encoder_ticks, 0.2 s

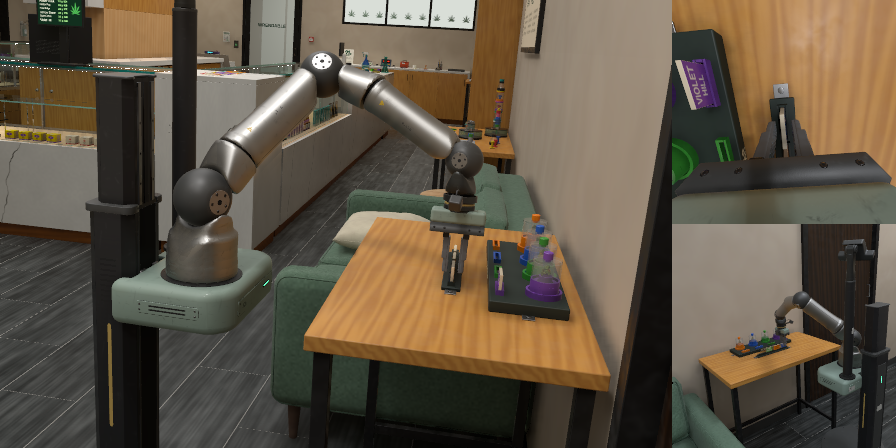R joints 120 -47 120 100 41 60 -106, 539 148 43, 0 -9 -100, -100 -3 0, 22. Torso joints 438. Base. Camera 588 -1315 488, -20 95 -25, 97 22 6
3419,1512,3414,3182,2510,2736,847,22,438,0,0,2048

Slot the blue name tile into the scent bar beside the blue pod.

3419,1512,3413,3181,2510,2736,847,22,438,0,0,2048
